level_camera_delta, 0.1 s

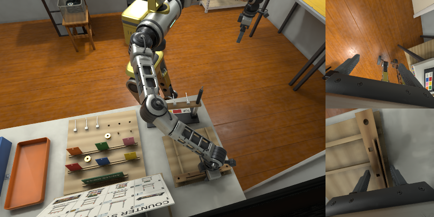R 218 866 242, 0 100 0, 24 0 -97, 56. L 475 644 973, 0 100 0, -39 0 -92, 110. Base. Camera 898, 2 83 56, 100 -3 0

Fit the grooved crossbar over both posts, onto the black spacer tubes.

R500500500500500500460 B500500500
